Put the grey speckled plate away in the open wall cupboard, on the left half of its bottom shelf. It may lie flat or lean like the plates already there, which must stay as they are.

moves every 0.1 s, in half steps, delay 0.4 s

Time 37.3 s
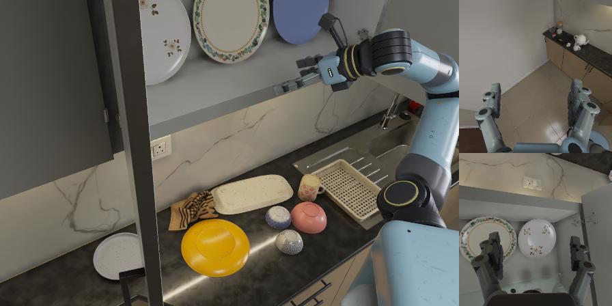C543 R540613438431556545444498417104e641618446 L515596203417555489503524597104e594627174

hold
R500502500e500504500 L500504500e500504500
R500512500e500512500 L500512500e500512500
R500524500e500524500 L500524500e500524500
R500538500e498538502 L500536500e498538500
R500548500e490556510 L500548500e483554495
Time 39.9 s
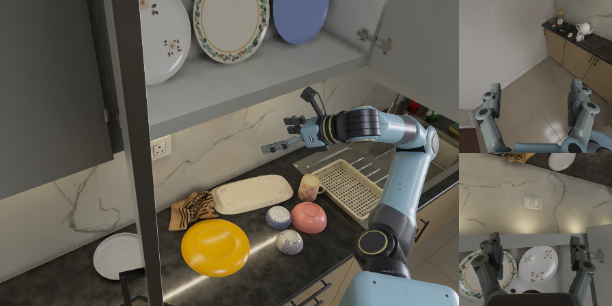C543 R540655438431556545444498417104e640661447 L515639203418556489503524597104e593670174

hold
R500502500500498500460
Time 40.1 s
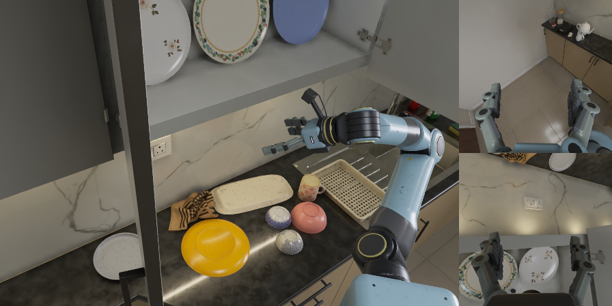C543 R540655438431556545444498417104e641661446 L515639203417555489503524597104e594670174

R486516500505494495460
R465532502510488490460
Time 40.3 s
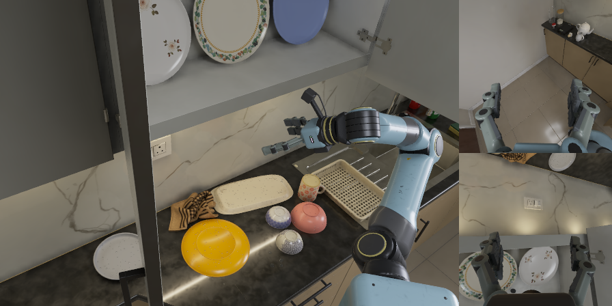C543 R540655438431556545444498417104e640661446 L515639203418555489503524597104e594670174

R445552502515482482460
R435564503518474479460
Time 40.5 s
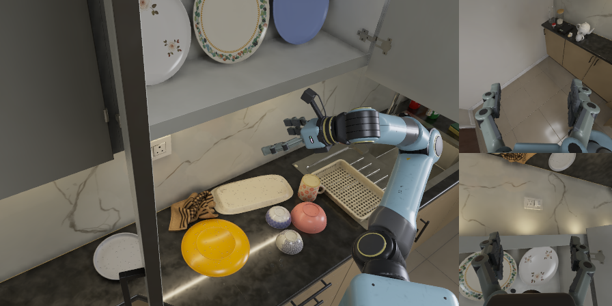C543 R540655438431556545445498417103e640662447 L515639203417555489503523597104e594670174

R426578503520470477460
R418588504522466478462
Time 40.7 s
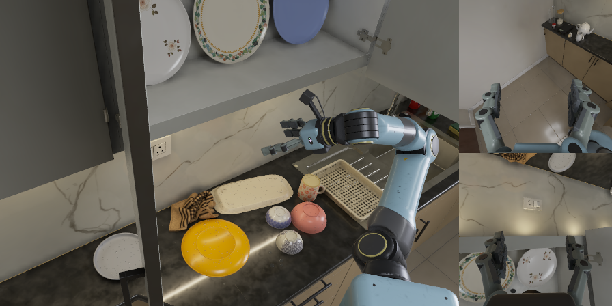C543 R537658438431557544448502415081e637663449 L515639203417555489503523597104e594670174

R414598503522464478500
R416600502522462479500e424574525
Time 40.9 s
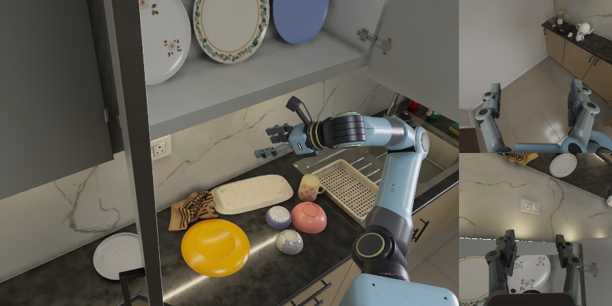C543 R531664438432560542455511411053e630665453 L515639203417555489503523597104e594670174

R420602502522460481500e425596521
R422604505521460485500e431612514
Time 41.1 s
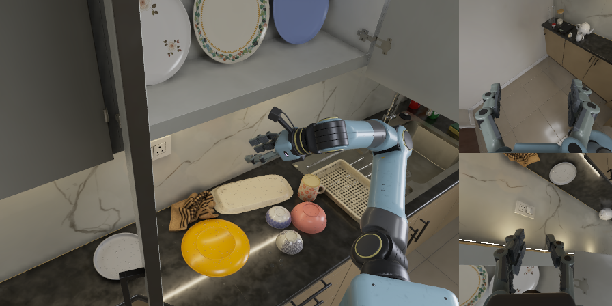C543 R522673439432562538467521408024e621671457 L515639203417555489503523597104e594670174

R426608507519462487500e445610502
R430610508518462489500e450620493
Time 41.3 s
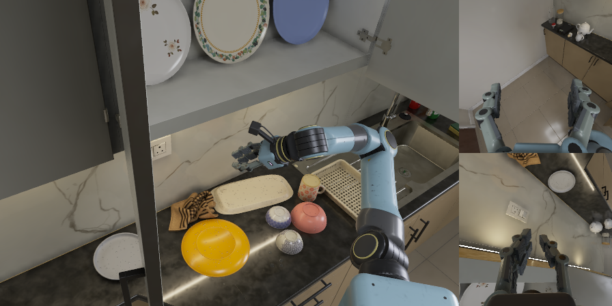C543 R514683439432565534481529406015e614677460 L515639203418555489503523597104e593670174

R432610508520462491500e458622483
R434614507519464493500
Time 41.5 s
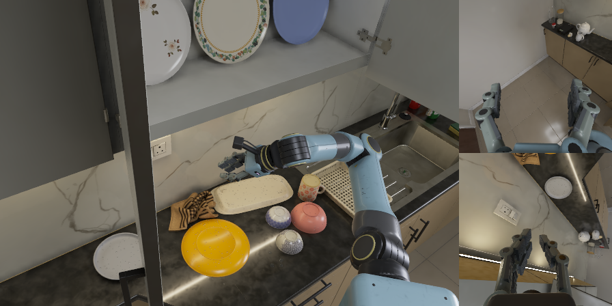C543 R506694440431567529496537407015e607688462 L515639203417555489503523597104e593671174

R438614507519466497500
R440616508521466498500
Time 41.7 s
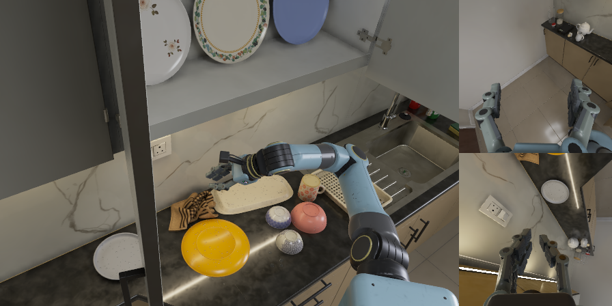C543 R499705441431568524510542410015e602700461 L515639203417555489503523597104e594670174

R444616508522466500500
R444616508522468500500
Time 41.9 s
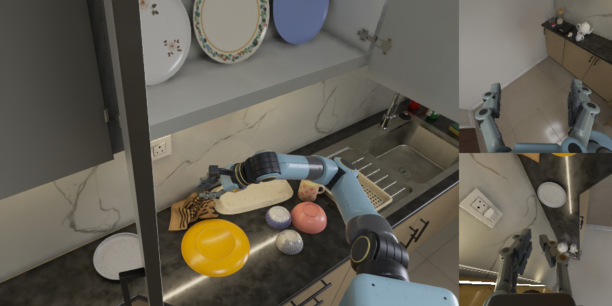C543 R492716442430568520522548415015e598713459 L515639203418555489503523597104e593670174

R446616507522470500500
R448616507522470500500
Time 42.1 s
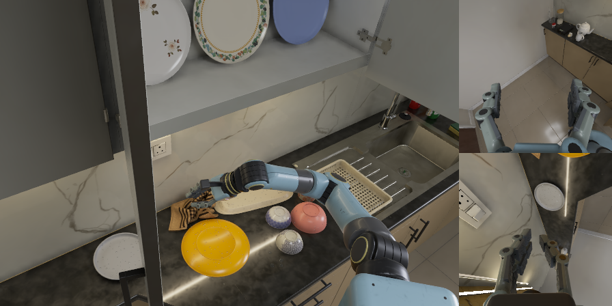C543 R486728443429568516532553421015e595724454 L515639203418555489503523597104e593671174

R450618505524472502500
R450618505526474503500
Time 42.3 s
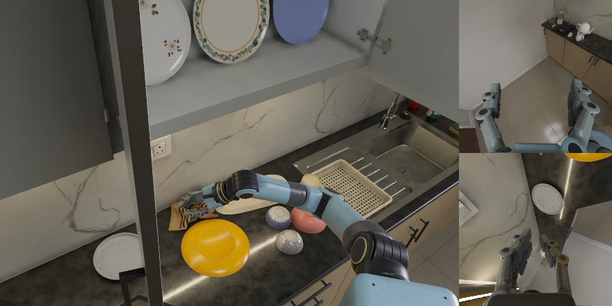C543 R481740444427567513541558430015e593735448 L515639203418555489503523597104e593670174

R451618504528474503500
R451616504528474501500
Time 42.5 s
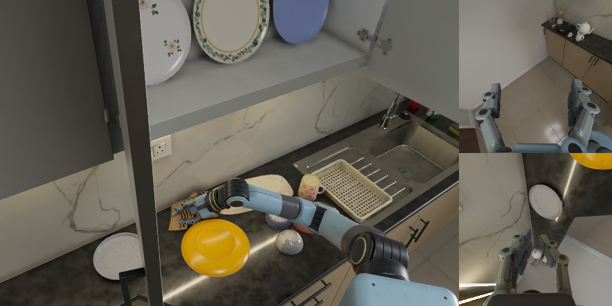C543 R475751444426567510548563439015e591744441 L515639203418555489503523597104e593670174

R453616502528476501500
R455612500529478499500
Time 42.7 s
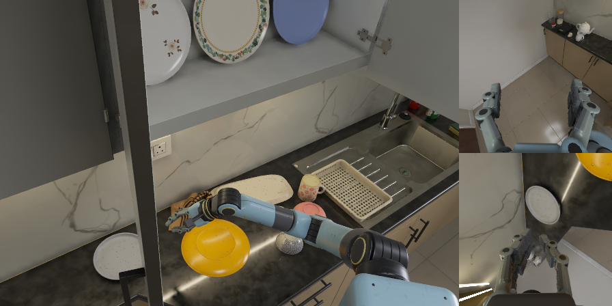C543 R470764445425566509553568449015e588751434 L515639203418555489503523597104e593670174

R462602499529480499500
R465584500524484500500
